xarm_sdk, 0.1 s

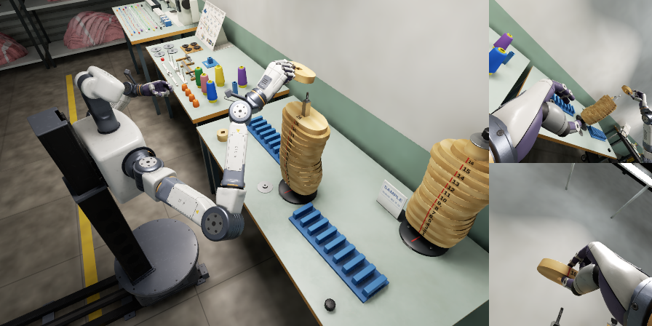R 547 -418 557, 97 -4 -24, 24 -6 97, 8, tips 17 31 124, 17 62 125, 7 45 63, -11 43 56, -22 42 51. L 395 252 282, 0 -100 1, -100 0 -8, 44, tips 15 -17 125, 23 -76 126, 6 -77 125, -10 -40 66, -21 -39 59. Base. Camera -110 -998 998, 44 58 -69, 76 -65 -6
right.set_servo_cartesian([547.4, -417.5, 556.6, 104.0, -2.8, 86.7])
right.set_gripper_position(69)
right.move_thumb(16.7, 30.6, 124.0)
right.move_index(17.3, 61.7, 125.4)
right.move_middle(6.7, 45.1, 62.6)
right.move_ring(-10.5, 42.7, 56.0)
right.move_little(-22.1, 42.1, 51.2)
left.set_servo_cartesian([395.1, 252.0, 282.3, -85.2, -85.2, 175.1])
left.set_gripper_position(393)
left.move_thumb(14.5, -17.1, 124.5)
left.move_index(23.0, -76.5, 125.9)
left.move_middle(6.4, -76.6, 125.3)
left.move_ring(-9.8, -40.0, 65.7)
left.move_little(-21.5, -38.9, 59.4)
base.move(0.0, 0.0, 0.0)

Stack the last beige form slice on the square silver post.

right.set_servo_cartesian([557.7, -444.1, 552.7, 96.2, -1.8, 87.5])
right.set_gripper_position(0)
right.move_thumb(19.0, 50.0, 117.8)
right.move_index(19.3, 41.0, 117.4)
right.move_middle(6.8, 45.1, 62.5)
right.move_ring(-10.3, 42.6, 56.1)
right.move_little(-21.4, 41.2, 51.8)
left.set_servo_cartesian([395.1, 252.1, 282.4, -84.5, -85.2, 174.4])
left.set_gripper_position(394)
left.move_thumb(14.5, -17.2, 124.6)
left.move_index(23.3, -76.2, 125.9)
left.move_middle(6.4, -76.8, 125.3)
left.move_ring(-9.9, -40.0, 65.8)
left.move_little(-20.7, -38.9, 58.6)
base.move(0.1, 0.0, 0.0)
